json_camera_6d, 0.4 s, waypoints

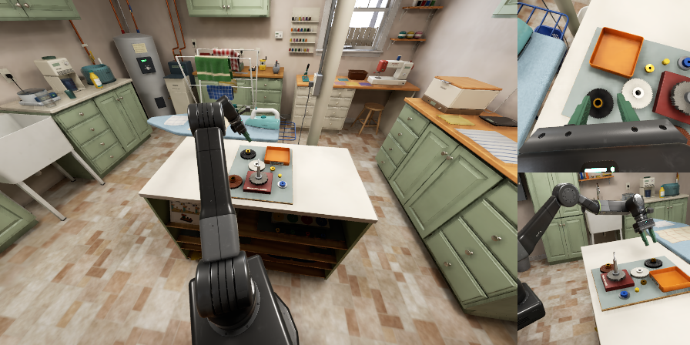R -60 -202 990, 48 55 68, 27 65 -71, 49. Camera 669, 0 -74 -67
{"arm": {"position": [-0.060, -0.202, 0.990], "rotation": [0.836, -0.526, -0.156, 0.273, 0.646, -0.713], "gripper": 0.049}}

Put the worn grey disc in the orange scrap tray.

{"arm": {"position": [-0.039, -0.189, 0.893], "rotation": [0.836, -0.524, -0.162, 0.269, 0.649, -0.711], "gripper": 0.049}}
